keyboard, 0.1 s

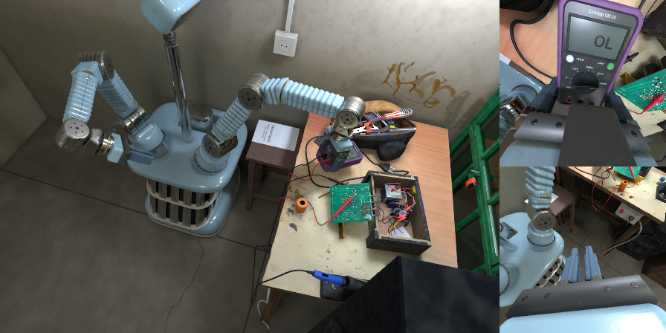R -296 841 618, 76 63 13, 39 -29 -88, 13. L 312 899 678, -6 100 -2, 32 0 -95, 85. Camera 1729, 3 82 58, 100 -4 0

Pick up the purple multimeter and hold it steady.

R> d23 s2 i2 e3 l4 L> a17 r3 s7 e2 x10
